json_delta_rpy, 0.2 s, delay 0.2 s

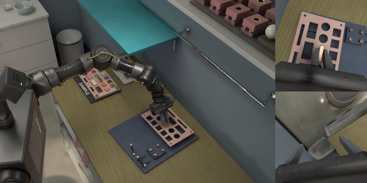R 417 -451 257, 0 0 -100, 0 100 0, 110. L 716 217 57, 21 -43 -88, -90 -45 0, 12. Base. Camera 421 -803 1289, 10 71 -69, 99 -14 0

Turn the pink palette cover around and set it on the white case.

{"left": {"position": {"x": 0.8, "y": 1.1, "z": -0.5}, "rotation": {"roll": 0.0, "pitch": 0.0, "yaw": 8.0}, "grip": 0.07}}
